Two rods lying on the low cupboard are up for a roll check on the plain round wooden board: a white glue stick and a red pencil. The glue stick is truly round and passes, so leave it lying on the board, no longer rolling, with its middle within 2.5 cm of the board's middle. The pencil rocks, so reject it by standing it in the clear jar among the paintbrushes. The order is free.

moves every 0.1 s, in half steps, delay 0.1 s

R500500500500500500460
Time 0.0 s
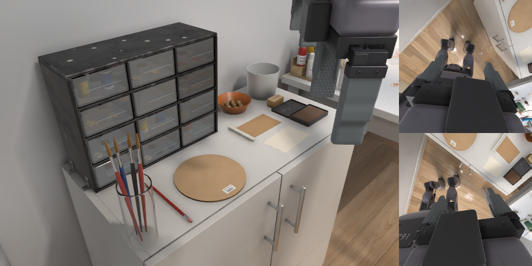C532 R547548406500600500507500600094e611508436 L535549333500600500507500600094e544505262

R499512508500504500460
R499530520500510500460
R498552538500516500500
R495572554500522500460
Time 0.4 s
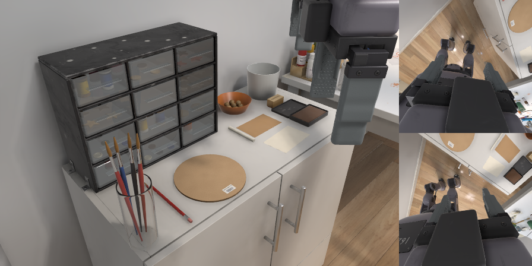C532 R547552409500600499512501599061e611510437 L535549333500600500507500600094e544505262

R494584562500526500480
R494590564502528500500
R494590564502528500500
R494590564502530500500
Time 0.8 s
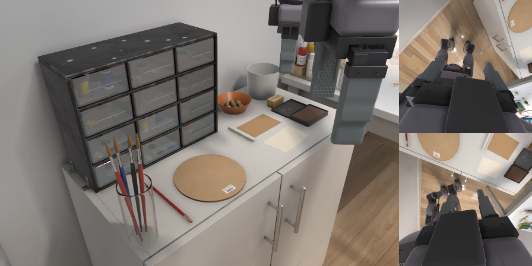C532 R545573424500600499534501594034e613528445 L535549333500600500507500600094e544505262

R492588565502530500500
R492588565502528500500
R488588565502528500500
R484586564502528500500
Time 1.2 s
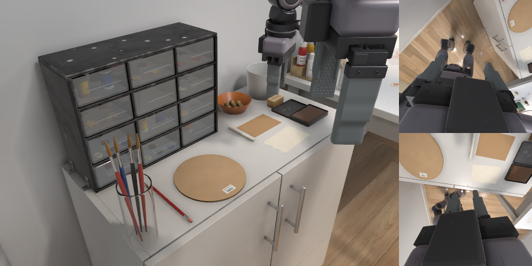C532 R543590436500600499551501586034e614539448 L535549333500600500507500600094e544505262

R478582559502528500500
R469576552502526500500e471618502
R466572545500524500500e462620494
R463572539502522500500e461588488
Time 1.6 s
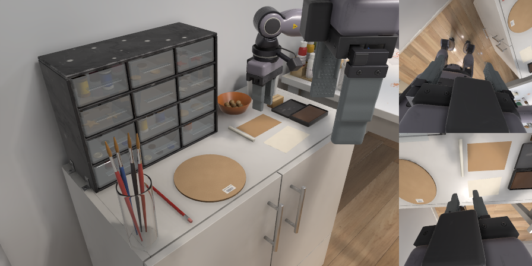C532 R536610449500600499569501572034e608561449 L535549333500600500507500600094e544505262

R469566531502518500500
R480548521502512500500
R490532513502506500500
R495514505
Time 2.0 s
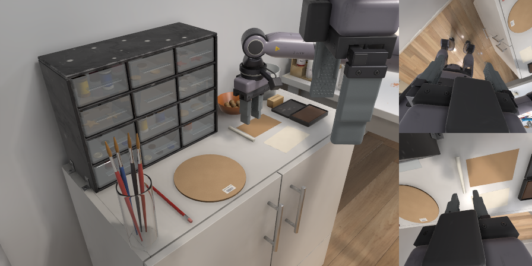C532 R531620454500600500576500565034e603570447 L535549333500600500507500600094e544505262

hold
hold
hold
R489518508500500500496
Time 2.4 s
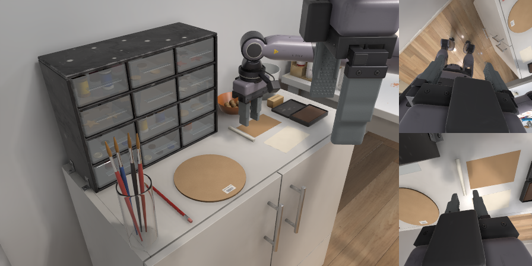C532 R531621454500600500576500565034e603571446 L535549333500600500507500600094e544505262

R477536515
R480552511
R489556506
R498546502
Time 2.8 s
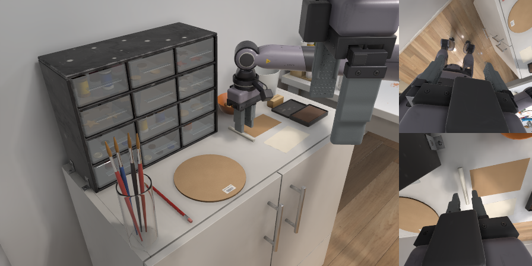C532 R527631456500600500576500565030e598577444 L535549333500600500507500600094e544505262

R500530500
R500514500
R500504500
R500502500500500500470
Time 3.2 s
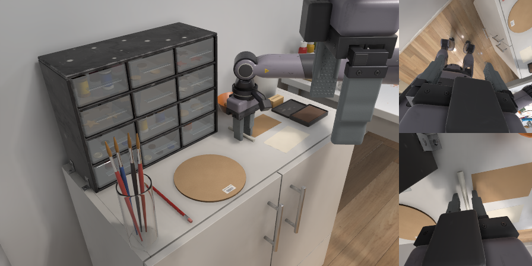C532 R527635456500600500576500565030e598578443 L535549333500600500507500600094e544505262

hold
hold
hold
hold
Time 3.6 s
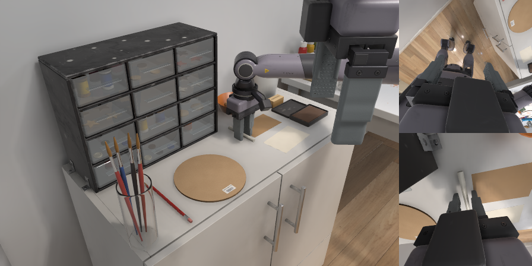C532 R527635456500600500576500565010e598578443 L535549333500600500507500600094e544505262

hold
hold
hold
R505482493
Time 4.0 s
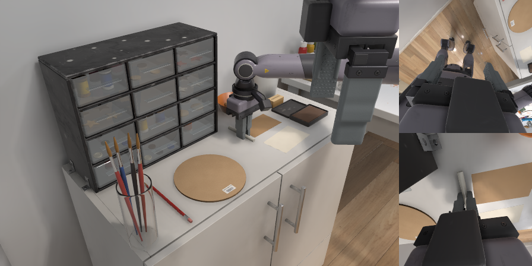C532 R527635456500600500576500565010e598578443 L535549333500600500507500600094e544505262

R507464479
R495454455
R479458430
R459474416
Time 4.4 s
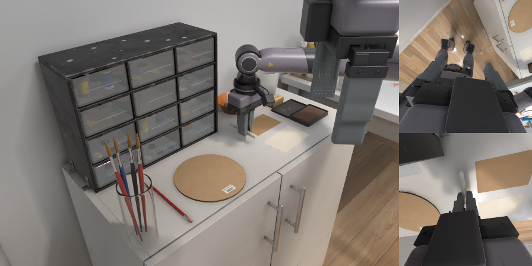C532 R527628449500600500576500565010e600576444 L535549333500600500507500600094e544505262

R445492412
R439498411
R440498409e432536459
R441498412e432524459
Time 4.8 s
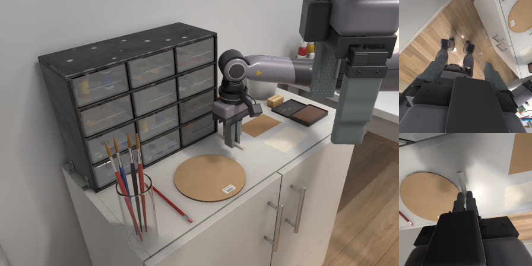C532 R514625427500600500576500565010e584584437 L535549333500600500507500600094e544505262

R443500414e435508463
R449512427
R459524441
R477532466
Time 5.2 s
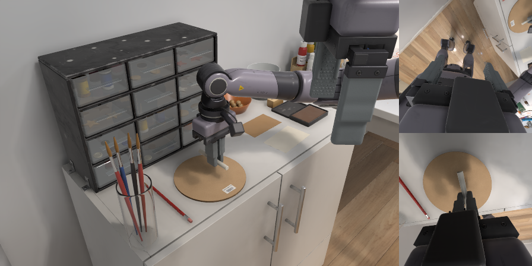C532 R503627411501600500576499565010e572586428 L535549333500600500507500600094e544505262

R492530487500500502500
R500518498
hold
R500500502
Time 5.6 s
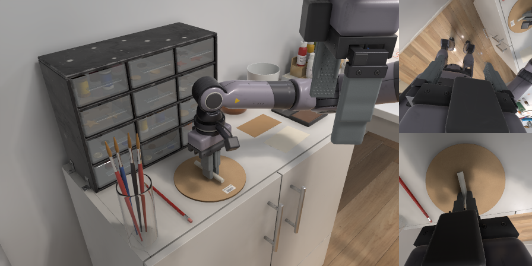C532 R502631409500600500576500565010e572588427 L535549333500600500507500600094e544505262

hold
hold
hold
R500506500
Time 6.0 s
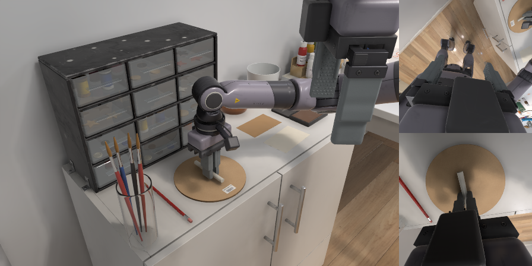C532 R502631409500600500576500565010e572588427 L535549333500600500507500600094e544505262

R500510500
R500512500
R500510500500500500510
R500506498
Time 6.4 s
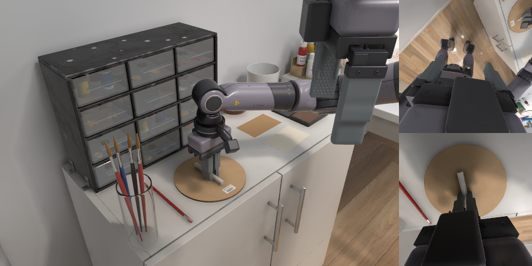C532 R502633409500600500576500565010e572588427 L535549333500600500507500600094e544505262

R500504498
hold
hold
hold
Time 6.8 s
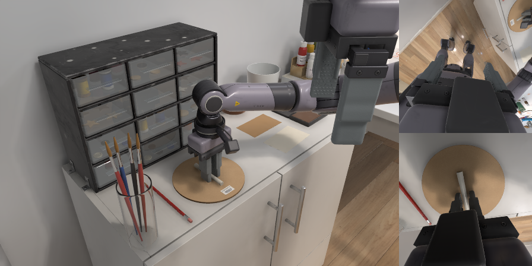C532 R502633409499600500576500565020e572588427 L535549333500600500507500600094e544505262

hold
hold
R500486500
R499468496500500498505
